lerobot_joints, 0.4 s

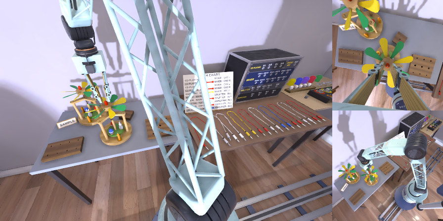R joints 10 21 108 0 52 24, 687 -115 309, 0 0 -100, -56 -83 0, 30. Torso joints 42. Base. Camera 33 143 722, 48 -60 -64, -78 -62 0
{"j1.pos": 10.0, "j2.pos": 20.6, "j3.pos": 107.6, "j4.pos": 0.1, "j5.pos": 51.8, "j6.pos": 24.4, "grip.pos": 17, "t1.pos": 42.1, "forward.pos": 0.0, "left.pos": 0.0, "turn_left.pos": 0.0}

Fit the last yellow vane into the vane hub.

{"j1.pos": 9.9, "j2.pos": 21.6, "j3.pos": 108.8, "j4.pos": 0.1, "j5.pos": 49.7, "j6.pos": 24.4, "grip.pos": 13, "t1.pos": 42.1, "forward.pos": 0.1, "left.pos": -0.1, "turn_left.pos": 0.0}
